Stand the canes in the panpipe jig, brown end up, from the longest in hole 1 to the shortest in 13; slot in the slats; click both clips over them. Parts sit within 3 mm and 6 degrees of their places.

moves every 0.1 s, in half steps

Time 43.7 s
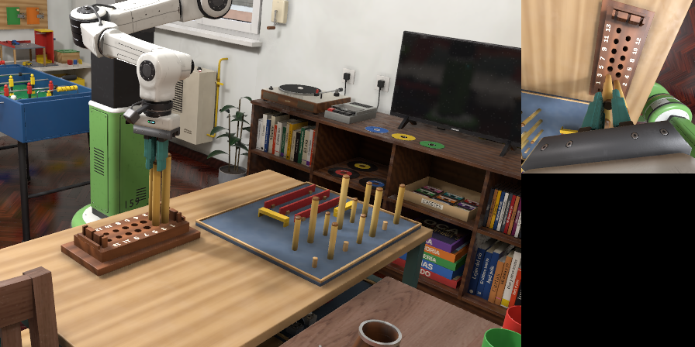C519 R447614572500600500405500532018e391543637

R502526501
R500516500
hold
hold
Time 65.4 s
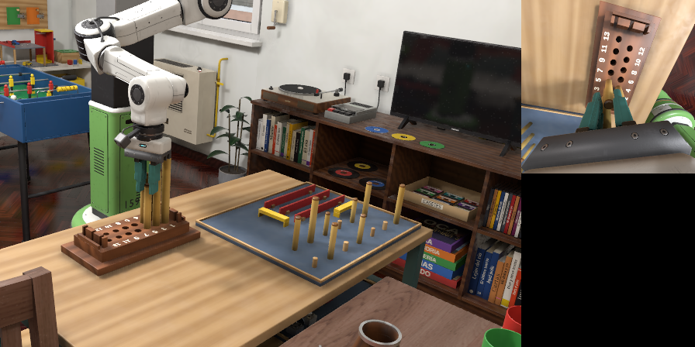C519 R443626567500600500405500531022e394551636

R500488500
R500468500e492476497
R506442496500502500514
R520422490500506500500
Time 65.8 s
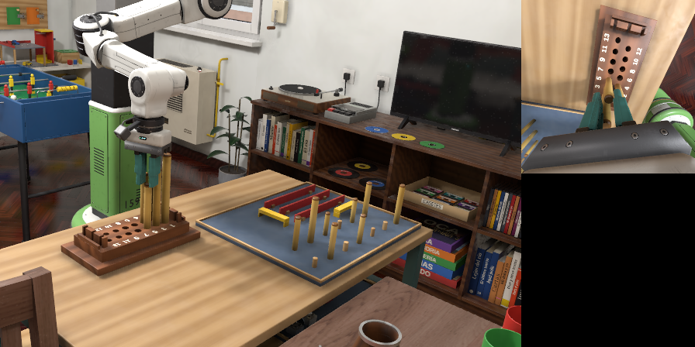C519 R443620566500600499405500532022e393547635

R546418484500512500500
R572428481501520498500
R594444487501524498500
R605460497502526501500e552484448
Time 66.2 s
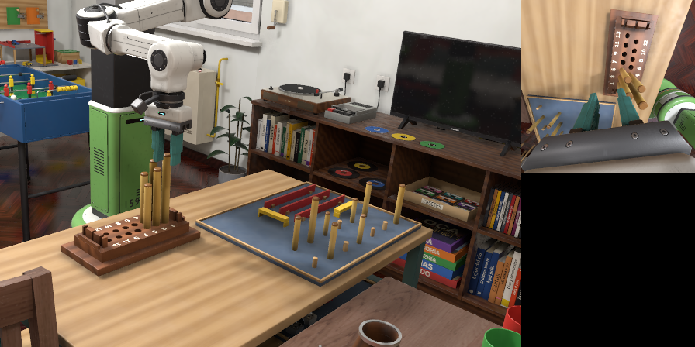C519 R457605563500600499410501544037e399541627

R608472506502526501500e556488450
R610482513500524500500
R612490520500524500500
R612496525500524500500
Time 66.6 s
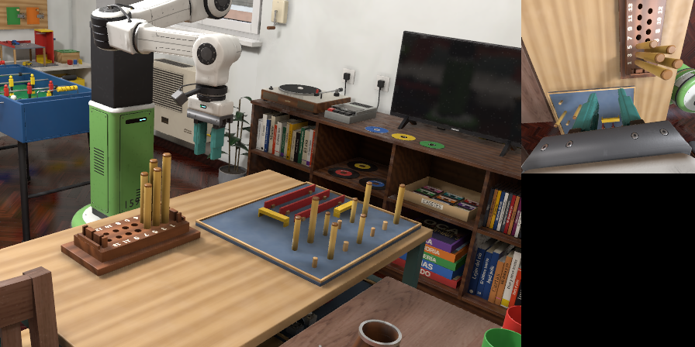C519 R480601565500600500420500559036e412541617

R611504527500524500500
R609510528501524498500e571512466
R609514528501524498500
R606518529498522499500
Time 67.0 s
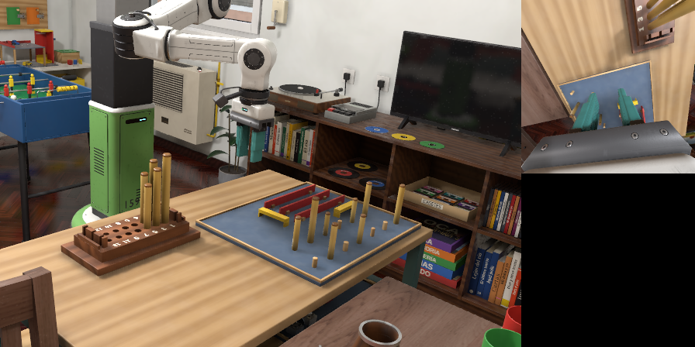C519 R503602571500600500431500573036e427543610

R608524532498522499500
R606530531500524500500
R604532530500524500500e588522486
R603534532501524498500e586518490
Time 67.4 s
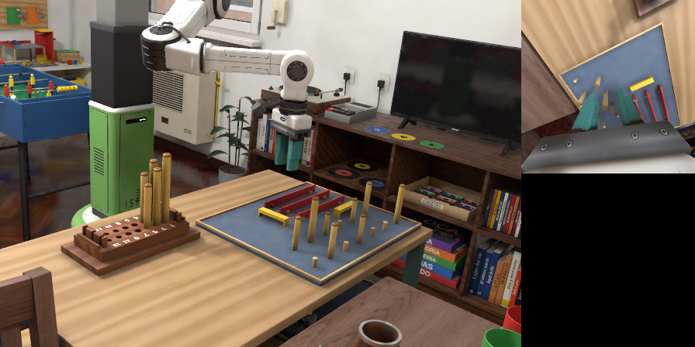C519 R526608578499600500445500583036e445549606

R591544530501522498500e579526498
R574560524500516500500
R551564518498510499500
R525554509
